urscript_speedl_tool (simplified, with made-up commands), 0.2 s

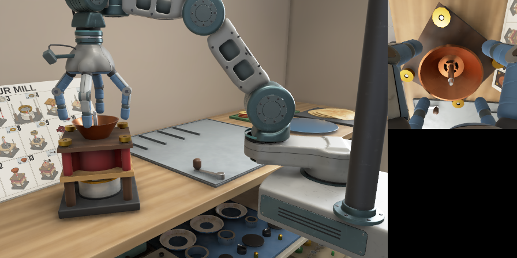R -234 177 811, 0 100 -1, -7 0 100, 122, tips 0 -71 157, 70 0 157, 0 70 157, -70 0 157. Base. Camera 397, 0 26 97, 100 0 0

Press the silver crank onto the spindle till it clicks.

speedl(in_tool([-0.023, 0.007, -0.161, -0.03, 0.23, -0.13]), a=5)
rq_move(61)
set_thumb([0.000, 0.000, 0.000])
set_index([0.000, 0.000, 0.000])
set_middle([0.000, 0.000, 0.000])
set_ring([0.000, 0.000, 0.000])
set_base([0.000, 0.000, 0.00])
